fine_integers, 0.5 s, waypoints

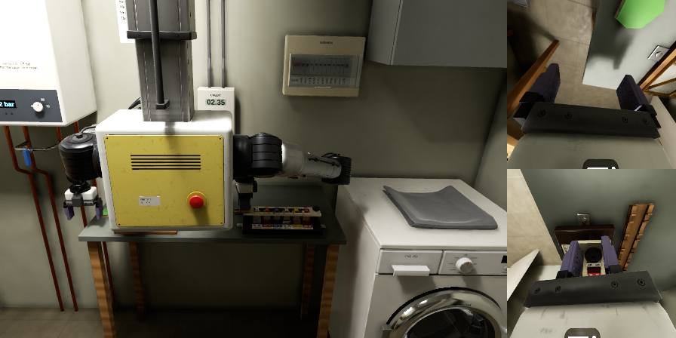R 337 -196 84, -1 0 -100, 100 10 -1, 32. L 327 394 55, 0 0 -100, 0 -100 0, 94. Base. Camera -829 -147 698, 93 -7 -37, -6 -100 2
33733,-19574,8399,-21078,-23204,21,3224,32661,39411,5455,-31414,15,5,9400,0,0,0

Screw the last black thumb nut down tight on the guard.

33461,-21871,8406,-21080,-23206,22,3225,32664,39444,5468,-31410,12,3,9400,2,-1,1
